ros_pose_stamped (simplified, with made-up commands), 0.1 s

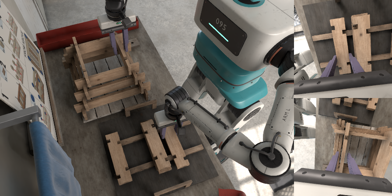R 408 -239 1009, 0 0 -100, 99 -14 0, 34. L 377 111 834, 0 0 -100, 98 -18 0, 49. Base. Camera 658 411 1709, -27 -47 -84, -87 49 1
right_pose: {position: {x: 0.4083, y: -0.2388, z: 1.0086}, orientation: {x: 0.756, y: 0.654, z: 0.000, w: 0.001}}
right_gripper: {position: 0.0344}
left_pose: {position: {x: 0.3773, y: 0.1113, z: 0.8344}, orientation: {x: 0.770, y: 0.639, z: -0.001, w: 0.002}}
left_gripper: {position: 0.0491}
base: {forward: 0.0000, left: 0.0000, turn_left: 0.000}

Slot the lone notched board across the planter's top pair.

right_pose: {position: {x: 0.4075, y: -0.2383, z: 1.0116}, orientation: {x: 0.756, y: 0.654, z: 0.001, w: 0.000}}
left_pose: {position: {x: 0.3773, y: 0.1113, z: 0.8364}, orientation: {x: 0.770, y: 0.639, z: -0.001, w: 0.002}}
left_gripper: {position: 0.0395}
base: {forward: -0.0002, left: 0.0000, turn_left: 0.000}
